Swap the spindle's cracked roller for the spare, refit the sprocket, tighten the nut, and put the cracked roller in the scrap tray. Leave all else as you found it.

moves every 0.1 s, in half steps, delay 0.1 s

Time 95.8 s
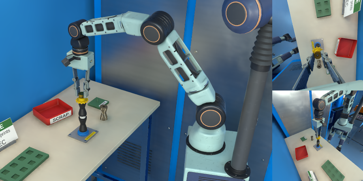C529 R453700596500600499416501554027e525609549

R499502498500608500500
R499502498500608500500
R499502498500600500500
R499500498500564500500
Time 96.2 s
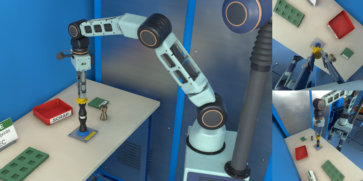C529 R454700596500600499481501598027e522611545

hold
R499500498500502500500
hold
R499500498500498500510
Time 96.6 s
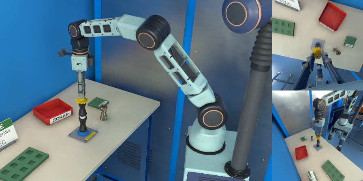C529 R454700596500600499500501600027e522611544

R499500498500496500500
R499500498500484500500
R501500502500448500500
R502500504500410500500
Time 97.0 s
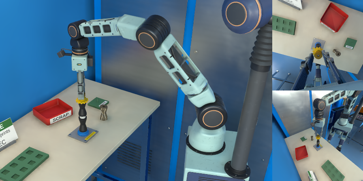C529 R453700595500600499482501598037e522610545

R501500502500394500500
R500500500500390500500
R500500500500390500500
R500500500500390500500
